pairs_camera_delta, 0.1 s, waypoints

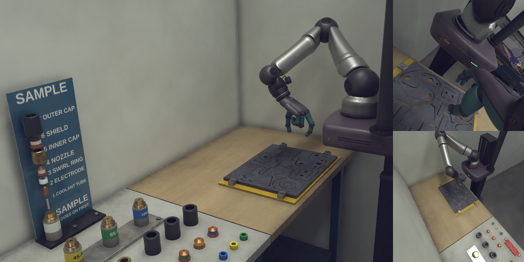R 386 -1 1613, 6 94 33, 79 15 -59, 59, tips 15 9 124, 24 84 125, 6 84 125, -10 40 66, -21 39 60. Base. Camera 723, -6 -94 -33

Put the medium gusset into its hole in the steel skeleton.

done
